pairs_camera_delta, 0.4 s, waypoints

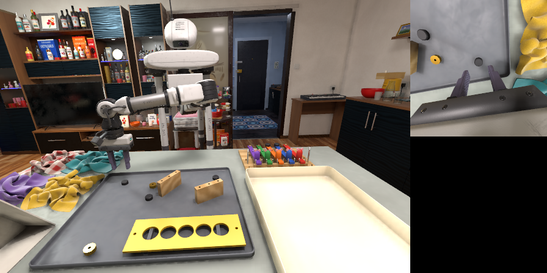R -325 114 714, 5 95 32, -100 6 -2, 42. Base. Camera 411, -4 -94 -33

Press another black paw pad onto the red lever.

position x=+0 y=+5 z=+2 rotation rx=-0.2 ry=+0.0 rz=+0.1 | base forward=+0 left=+0 turn_left=+0.0
